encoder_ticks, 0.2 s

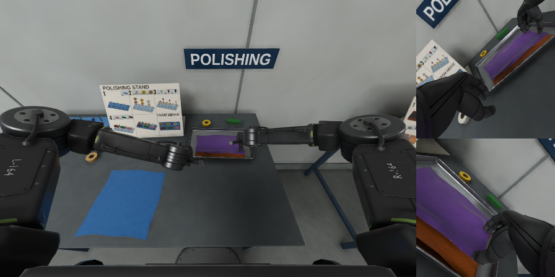R joints 87 34 -121 91 40 -47 90, 594 -164 55, 2 0 -100, 100 -4 2, 47, tips 13 9 105, 17 69 105, 4 69 106, -11 70 103, -23 71 92. L joints 92 34 -120 121 35 -69 104, 466 82 103, 0 -1 -100, -100 4 0, 20, tips 13 -23 104, 18 -56 105, 4 -56 105, -11 -56 102, -23 -58 92. Torso joints 807. Base. Head 0 48. Camera 133 0 626, 67 0 -75, 0 -100 0
3043,2441,666,3080,2499,1517,3076,47,13,9,105,17,69,105,4,69,106,-11,70,103,-23,71,92,3090,2434,687,3426,2448,1266,3237,20,13,-23,104,18,-56,105,4,-56,105,-11,-56,102,-23,-58,92,807,0,0,2048,2047,2594

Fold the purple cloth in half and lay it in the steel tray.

3062,2441,663,3087,2521,1514,3065,47,13,9,104,17,69,105,4,70,106,-11,70,103,-23,71,92,3088,2433,686,3424,2445,1267,3238,20,13,-23,104,18,-56,105,4,-55,105,-11,-56,102,-23,-58,92,809,0,0,2048,2047,2594
